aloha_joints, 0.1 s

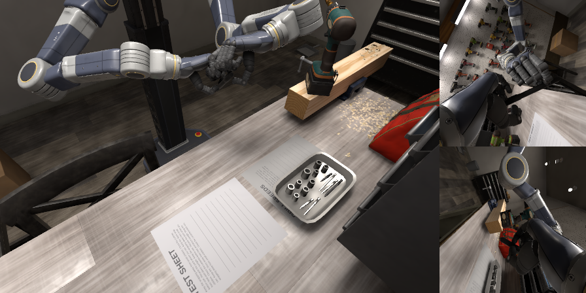R joints 62 59 -83 106 105 -44 -85, 490 -64 206, 59 42 -69, -20 90 39, 0, tips 17 37 106, 18 57 107, 6 45 63, -10 43 56, -22 42 51. L joints -21 66 20 51 54 -111 -104, 543 -97 265, 15 -61 -78, 65 65 -39, 17, tips 16 -24 106, 17 -69 107, 6 -43 74, -10 -40 66, -21 -39 60. Torso joints 599. Camera 917 -413 573, -52 42 -75, 62 78 0
[-0.359, 1.158, 0.341, 0.883, 0.940, -1.929, -1.820, 0.18, 0.016, -0.024, 0.106, 0.017, -0.069, 0.107, 0.006, -0.043, 0.074, -0.010, -0.040, 0.066, -0.021, -0.039, 0.060, 1.082, 1.038, -1.442, 1.845, 1.831, -0.770, -1.482, 0.00, 0.017, 0.037, 0.106, 0.018, 0.057, 0.107, 0.006, 0.045, 0.063, -0.010, 0.043, 0.056, -0.022, 0.042, 0.051, 0.599]

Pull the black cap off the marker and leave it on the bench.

[-0.358, 1.159, 0.341, 0.883, 0.940, -1.929, -1.819, 0.10, 0.017, -0.029, 0.106, 0.017, -0.065, 0.107, 0.006, -0.043, 0.074, -0.010, -0.040, 0.066, -0.021, -0.039, 0.060, 1.082, 1.038, -1.442, 1.845, 1.830, -0.770, -1.482, 0.00, 0.021, 0.058, 0.092, 0.023, 0.038, 0.093, 0.006, 0.045, 0.064, -0.010, 0.043, 0.056, -0.021, 0.042, 0.051, 0.599]
